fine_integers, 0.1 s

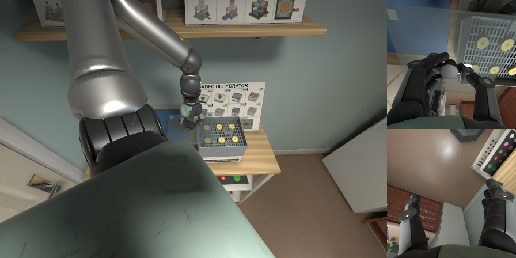R 489 -271 459, 0 0 -100, 0 100 0, 126, tips 0 -75 145, 23 74 147, 0 74 147, -23 74 147. L 326 451 229, 0 0 -100, 87 -50 0, 24, tips 0 19 144, 23 -13 145, 0 -23 148, -23 -14 145. Base. Head 58 52. Camera 94 65 778, 33 52 -79, 85 -53 0
48944,-27137,45930,-4,-31407,22,12610,0,-7531,14509,2303,7362,14674,0,7362,14674,-2303,7362,14674,32581,45091,22946,27171,15758,51,2394,0,1908,14441,2303,-1335,14496,0,-2256,14761,-2303,-1395,14517,0,0,0,10077,9098

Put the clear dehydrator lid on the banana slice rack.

48946,-27155,45921,-6,-31392,10,12610,0,-7528,14510,2303,7360,14675,0,7360,14675,-2303,7360,14675,37210,42007,23124,27139,15727,71,855,0,1196,14225,2303,-1326,14500,0,-857,14261,-2303,-1471,14526,-2,-3,-1,10074,9098
